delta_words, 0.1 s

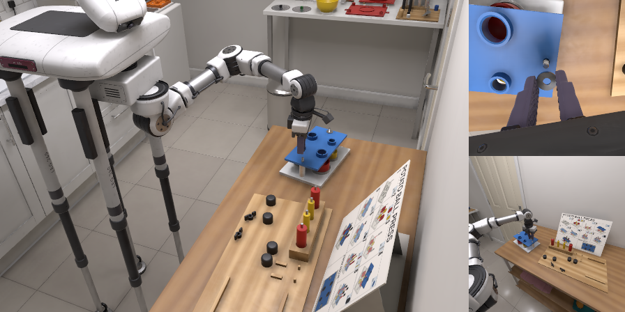R 170 836 1199, 0 100 1, -28 1 -96, 21. Base. Camera 967, -3 58 81, 100 6 0

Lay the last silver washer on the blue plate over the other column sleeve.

R right 3 down 10 near 2 close 6 B500500500
